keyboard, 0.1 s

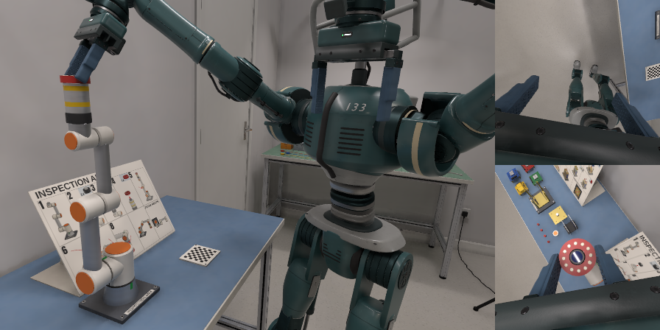R -332 -9 622, -35 86 -37, -73 0 68, 51. L 159 27 491, 0 100 0, -62 0 79, 110. Base. Camera 1348, 1 25 97, 100 -4 0

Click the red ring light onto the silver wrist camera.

R> r3 x12
